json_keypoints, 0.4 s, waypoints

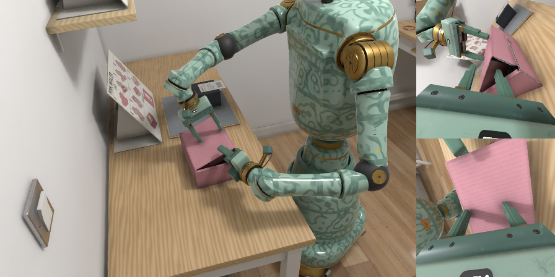R 502 60 125, -38 18 -91, 92 0 -38, 73. L 478 177 115, 34 -93 -11, -35 -2 -93, 44. Base. Camera 656 1004 819, -12 -79 -60, -97 22 -9
{"right": {"points": [547.6, 38.3, 233.9, 459.7, 60.3, 142.6, 545.2, 60.5, 107.2]}, "left": {"points": [437.0, 288.7, 127.8, 466.9, 176.1, 84.9, 489.4, 177.4, 144.4]}, "base": [0.0, 0.0, 0.000]}

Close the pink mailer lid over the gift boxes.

{"right": {"points": [548.0, 38.5, 231.3, 459.9, 60.5, 140.1, 545.7, 60.7, 104.6]}, "left": {"points": [422.4, 334.0, 136.5, 453.4, 222.0, 95.3, 473.8, 222.5, 148.0]}}
